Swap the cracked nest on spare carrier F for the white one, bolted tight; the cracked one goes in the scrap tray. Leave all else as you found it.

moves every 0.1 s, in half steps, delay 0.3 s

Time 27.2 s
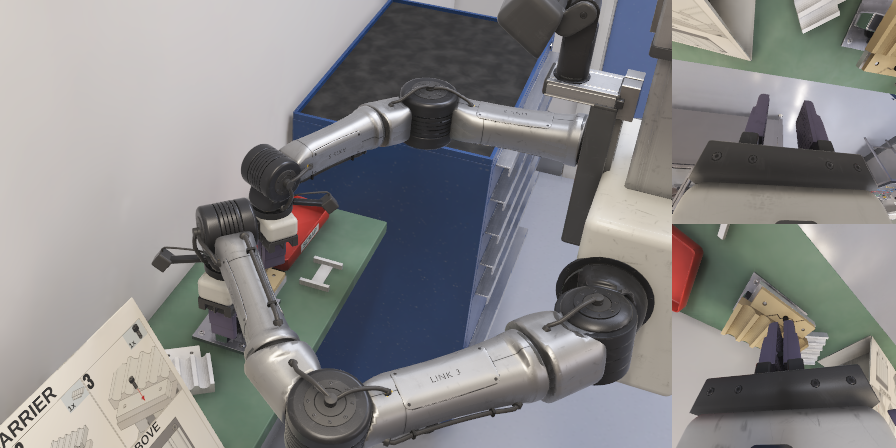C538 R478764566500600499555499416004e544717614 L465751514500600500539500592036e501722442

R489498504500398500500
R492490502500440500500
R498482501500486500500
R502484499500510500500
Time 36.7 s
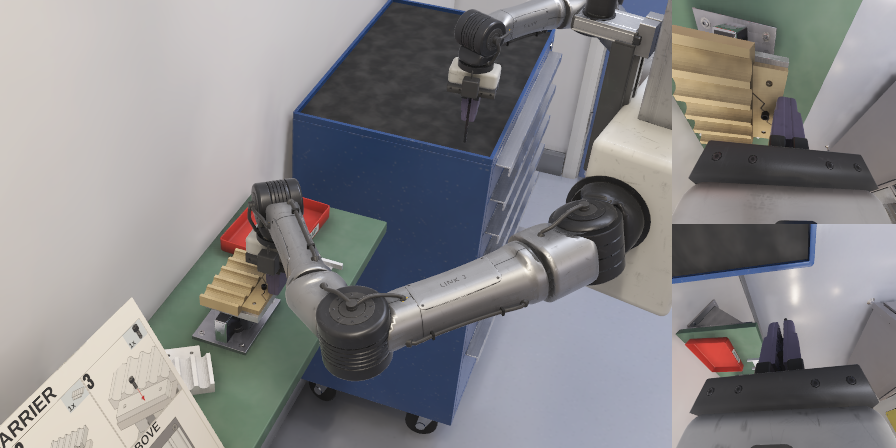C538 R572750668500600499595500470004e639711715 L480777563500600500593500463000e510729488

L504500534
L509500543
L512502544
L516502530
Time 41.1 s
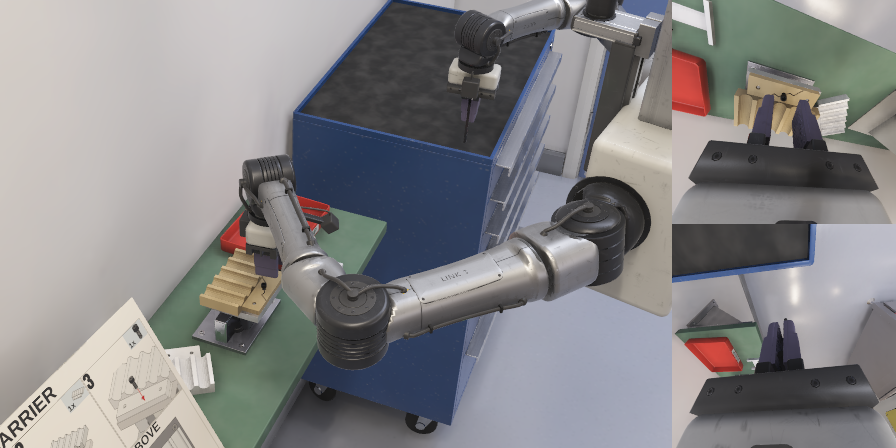C538 R572750667500600499595500470004e639711715 L477766564500600500470500405026e509725489

hold
L500508500500500500496
L500518500
L501532497
L501538497
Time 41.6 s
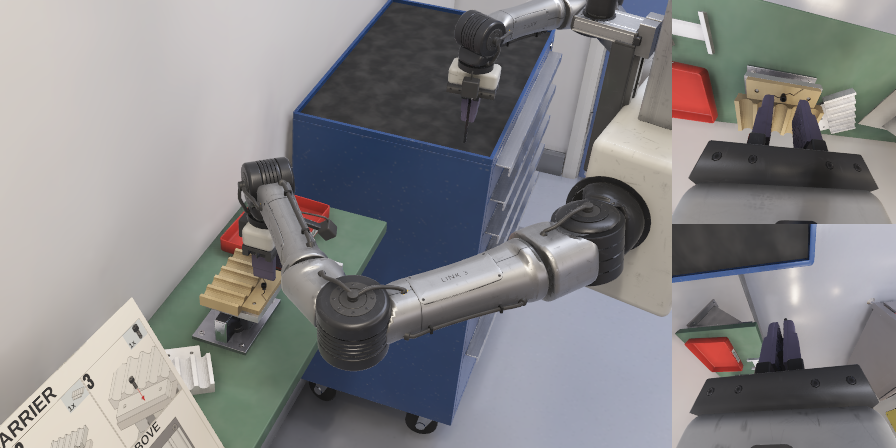C538 R572750667500600499595500470004e639711715 L477766564500600500463500407026e510725489

L501538497
L500530500
L500520500
L500512500
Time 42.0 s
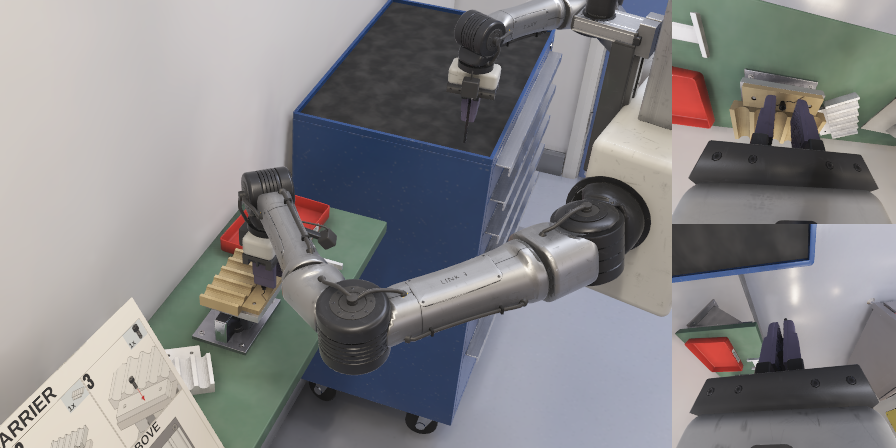C538 R572750667500600499595500470004e639711715 L477771563500600500463500407022e510727488

L500506500
hold
hold
L500500500500500500478
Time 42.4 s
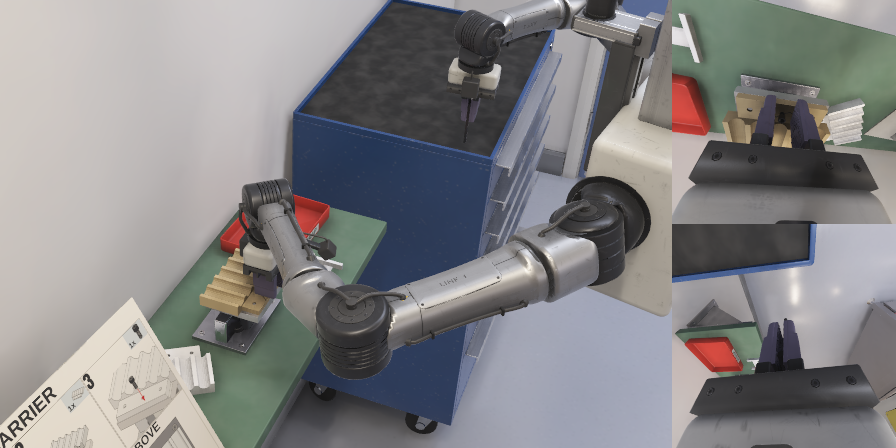C538 R572750667500600499595500470004e639711715 L477777563500600500463500407022e510729488

hold
hold
hold
hold
hold
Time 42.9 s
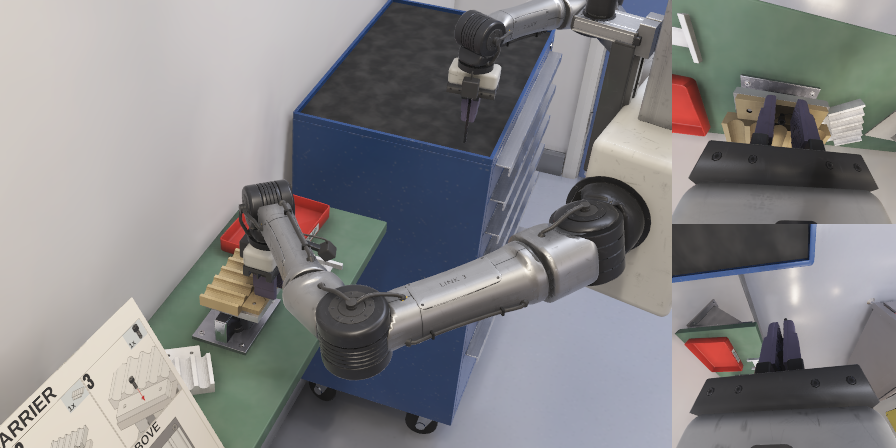C538 R572750667500600499595500470004e639711715 L477777563500600500463500407020e510729488

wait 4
L500494500
L500488500
L498476501500498500500
L496468500500494500500
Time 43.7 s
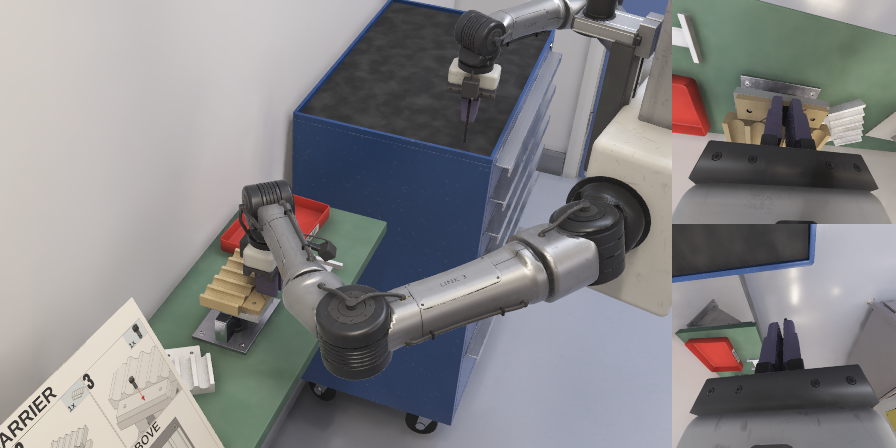C538 R572750667500600499595500470004e639711715 L477777563500600500463500407009e510729488

L483462493500480500500e496478502
L467464485500460500500
L445472477500434500500
L429482472500414500500
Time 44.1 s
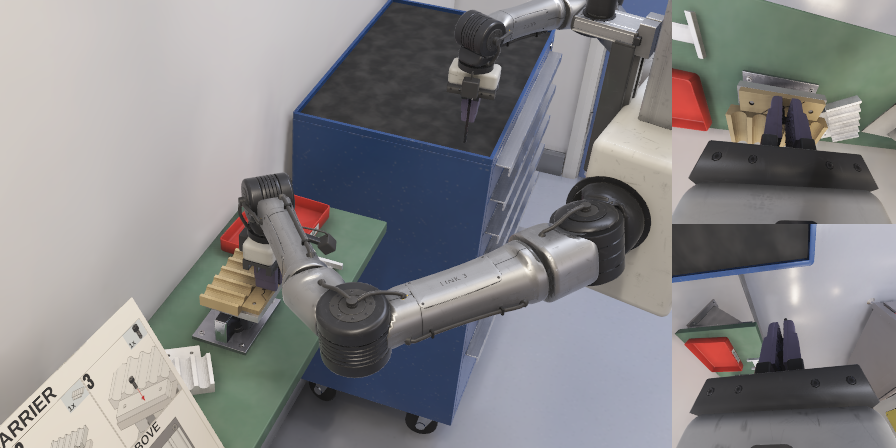C538 R572750667500600499595500470004e639711715 L477773563500600500465500406009e510728489

L420492468500404500500
L414496466498400501500
L414500466498400501500
L415502468499398503500
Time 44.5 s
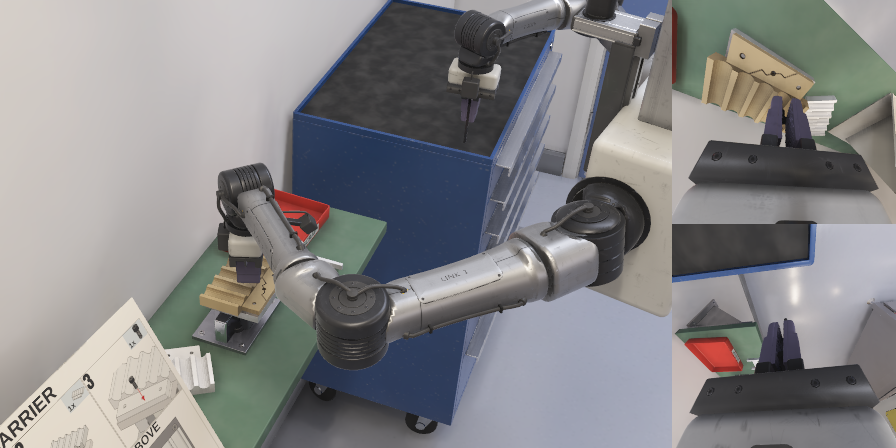C538 R572750667500600499595500470004e639711715 L469767560500600500498500400009e509725489

L421512469499398503500e490496532
L428526470501400502500
L442544476501402502500
L456564480500404500500
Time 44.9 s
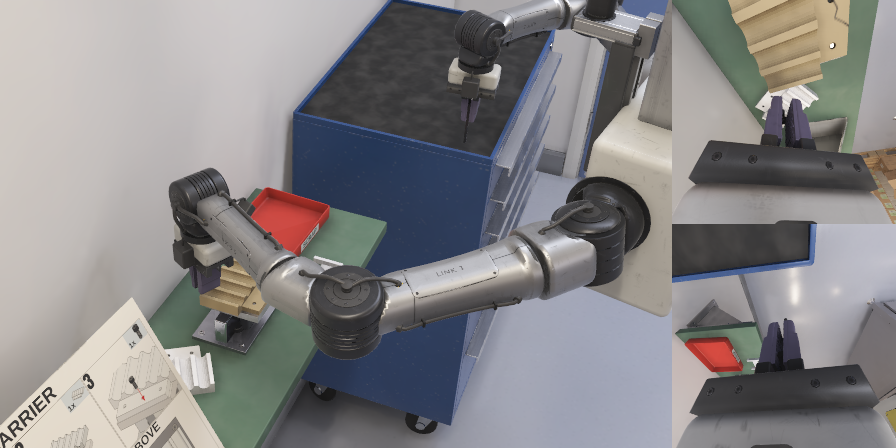C538 R572750667500600499595500470004e639711715 L449766552500600500571500429009e507725495

L468574487498420501500
L477570492498440501500
L487554498498466501500
L495534498501486502500
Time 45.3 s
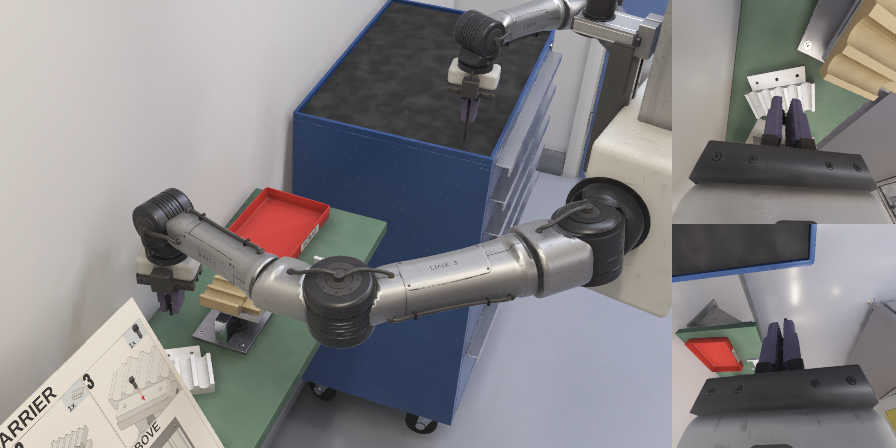C538 R572750667500600499595500470004e639711715 L437774547500600501600500492009e505728502

L500516500
L500504500500500500500
hold
hold
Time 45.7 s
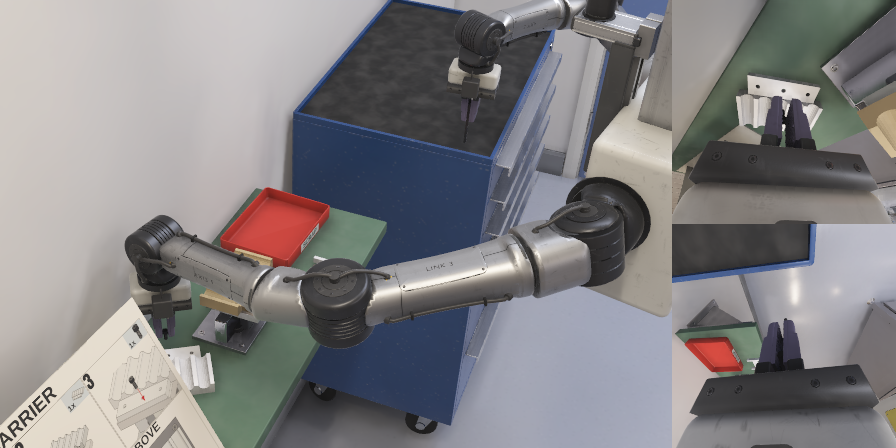C538 R572750667500600499595500470004e639711715 L433786546500600500598500521009e505733506

L500510500
L501520502
L502532504
L502536504
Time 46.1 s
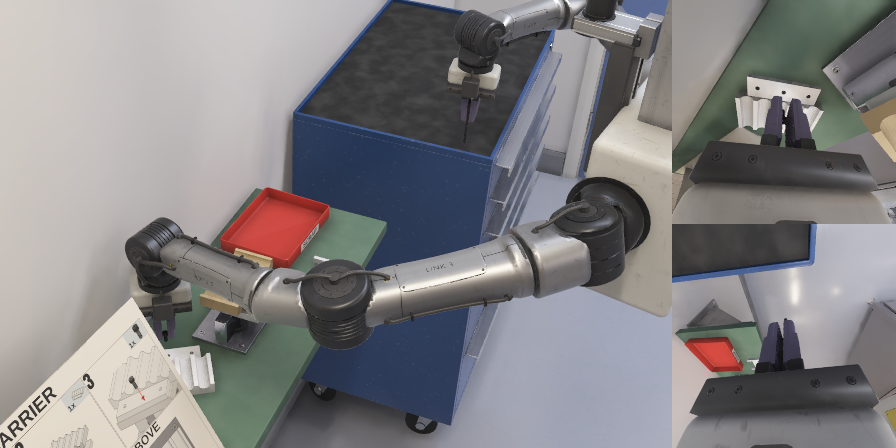C538 R572750667500600499595500470004e639711715 L433786546500600500598500521009e505733507

L501536502
L500528500
L500518500
L500510500
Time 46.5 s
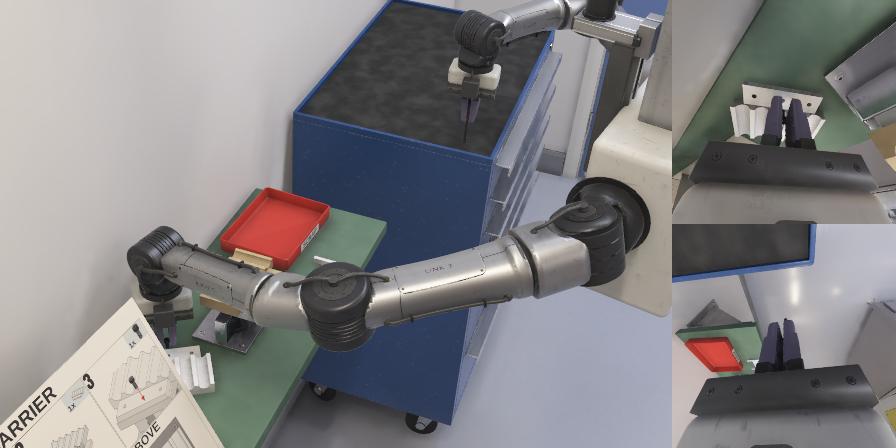C538 R572750667500600499595500470004e639711715 L434792546500600500598500521009e505736508

hold
hold
hold
L500502500
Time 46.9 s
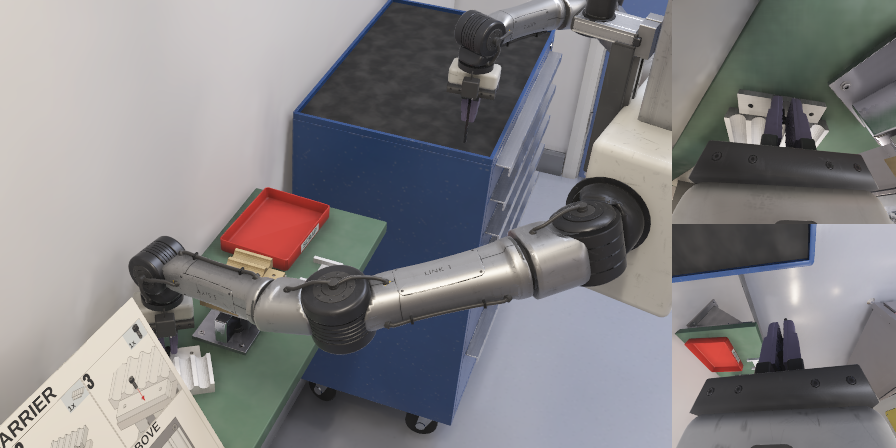C538 R572750667500600499595500470004e639711715 L434796546500600500598500521009e505738509

L500506500
L500508500
L500508500500500500513
hold
hold
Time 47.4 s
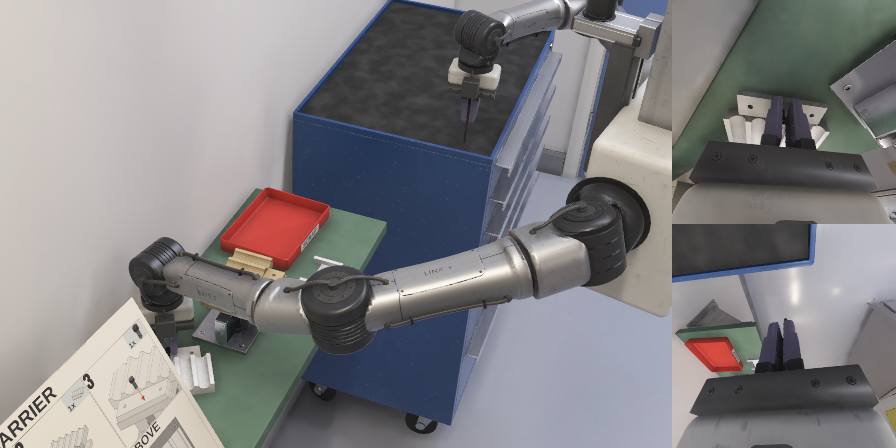C538 R572750667500600499595500470004e639711715 L434797546500600500598500521009e506738509

hold
hold
hold
hold
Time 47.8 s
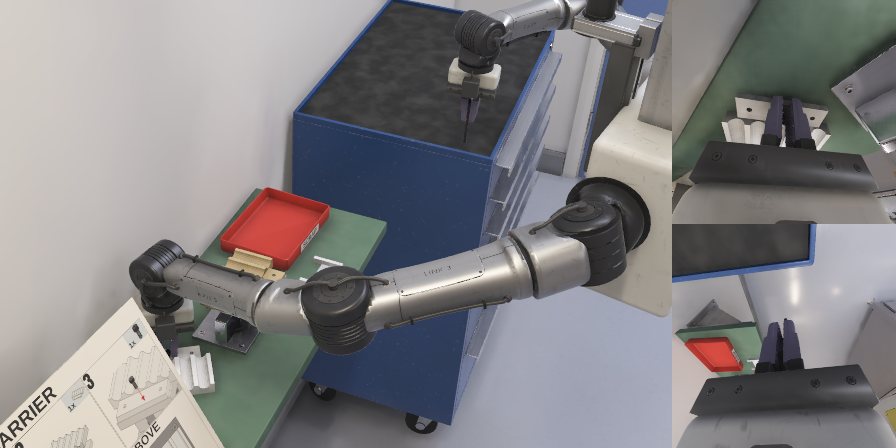C538 R572750667500600499595500470004e639711715 L434798546500600500598500521012e506738509

hold
L500492500
L500478500500500500540
L502454499500504500540e500470482
L504430498500508500540
L507406496500514500540
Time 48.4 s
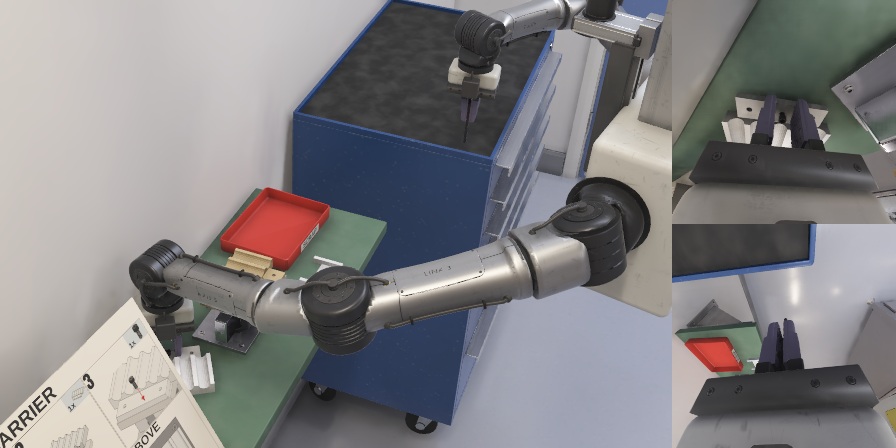C538 R572750667500600499595500470004e639711715 L434798546500600500598500521022e506738509

L510392497500520500540
L512382496500524500540
L512382496500524500540
L512382493499522498535
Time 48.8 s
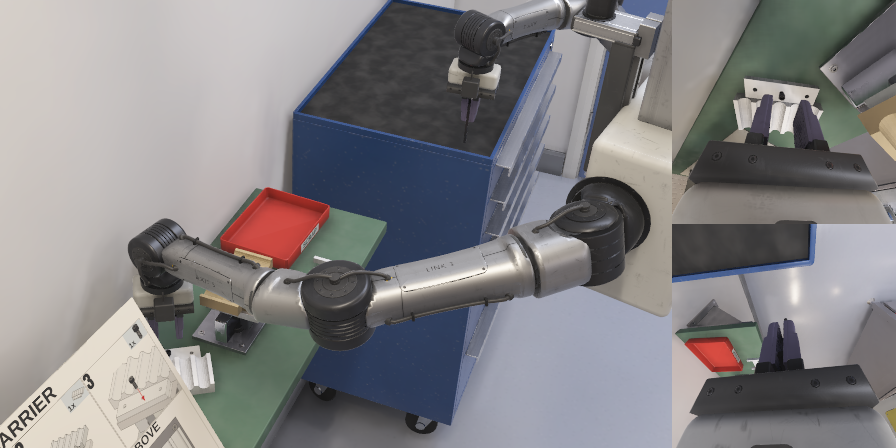C538 R572750667500600499595500470004e639711715 L435784546500600500599500515033e505731505

L513382495499522498500
Re500498500 L515386499500524500500e500448496
L521396505500524500500
L537422523499524498500
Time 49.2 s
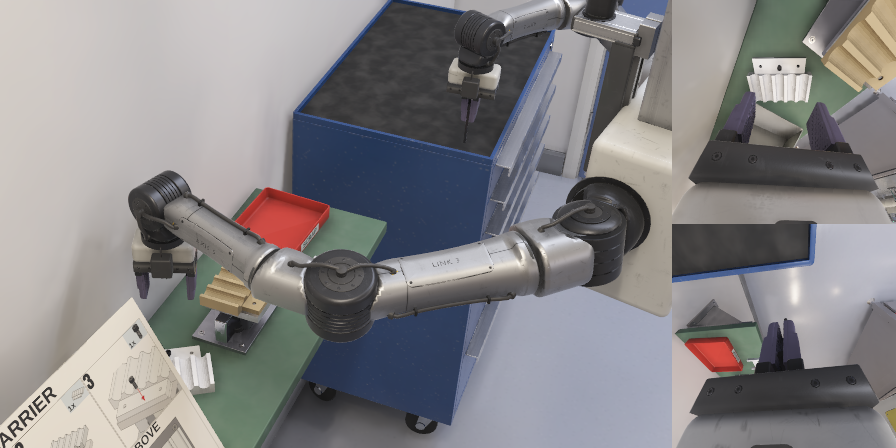C538 R572750667500600499595500470004e639711715 L437760545499600500600501499069e505722500

L556450545499522498500
L573478566500522500500
L579496573502522499500
L575518574501520497500e498512505
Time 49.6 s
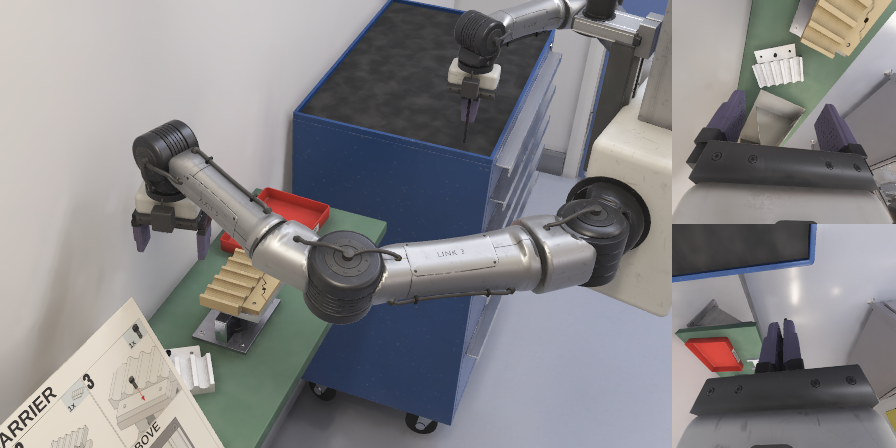C538 R572750667500600499595500470004e639711715 L442739546499600500598500482086e506713499

L563538568499516498500e497514511
L545570560500510500500e495526512
L529594550
L518606543
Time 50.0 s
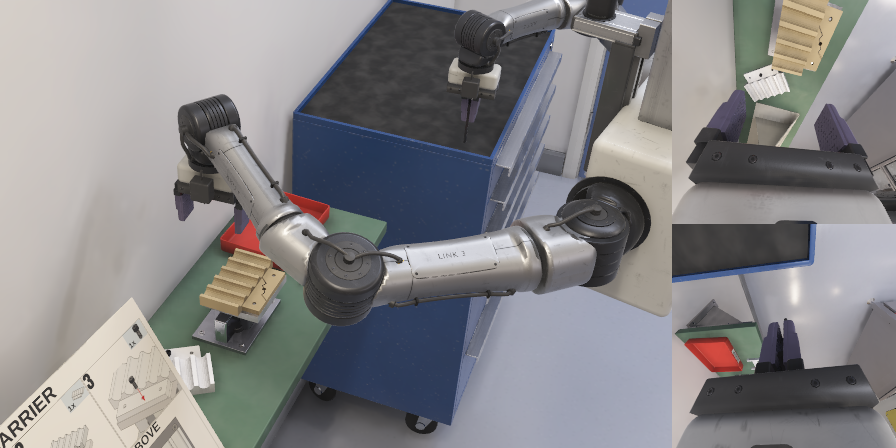C538 R572750667500600499595500470004e639711715 L457737560500600500594500467086e506714499

L513604538
L510580531
L506554520
L502526508
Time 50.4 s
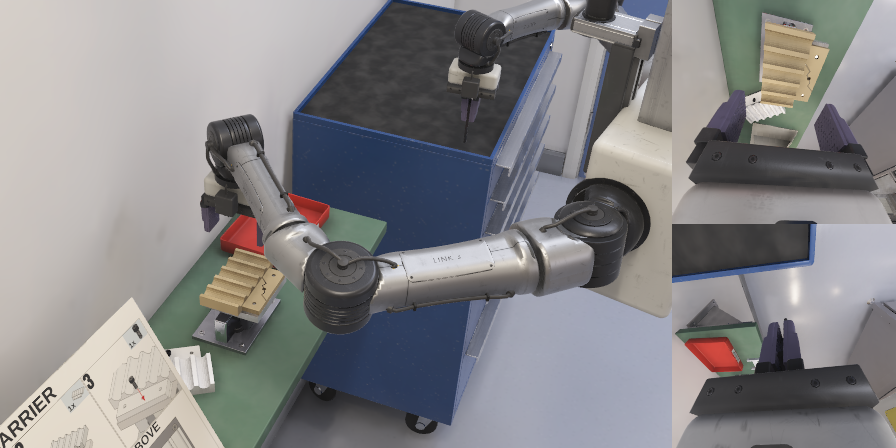C538 R572750667500600499595500470004e639711715 L464754571499600500593500463086e505721501

hold
hold
hold
hold
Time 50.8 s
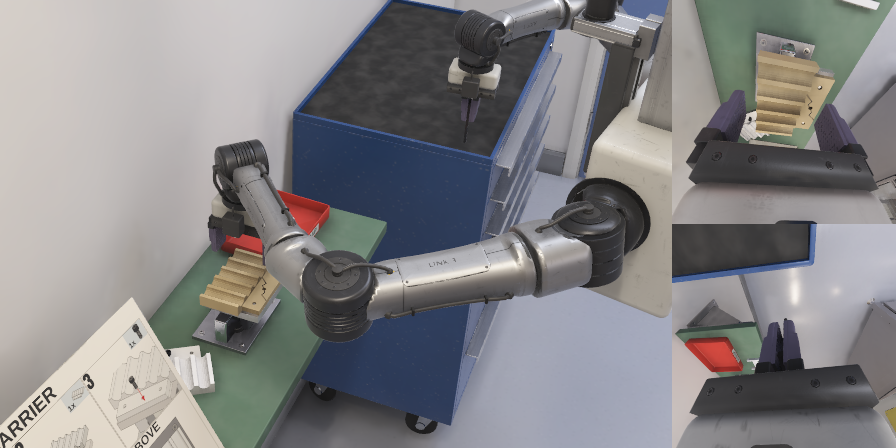C538 R572750667500600499595500470004e639711715 L465766575500600500593500463086e505727504

L501508502
L499518503
L499532503
L499538503
L501538502
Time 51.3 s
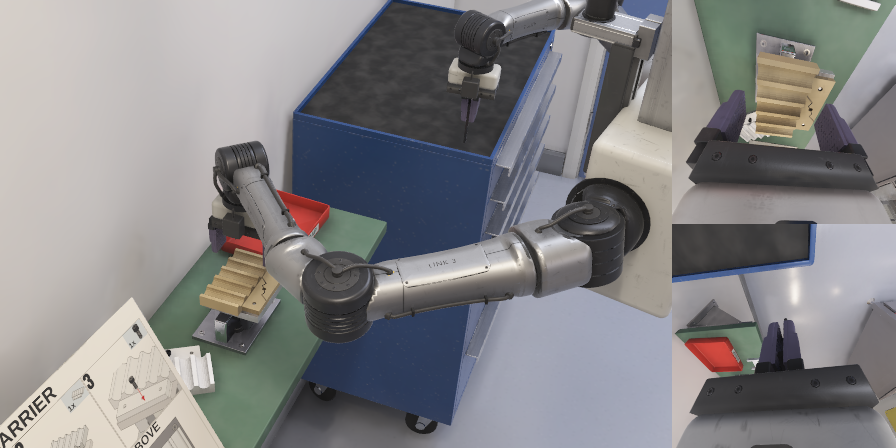C538 R572750667500600499595500470004e639711715 L465767576499600500593500463086e505727504

L500528500
L500520500
L500512500
hold
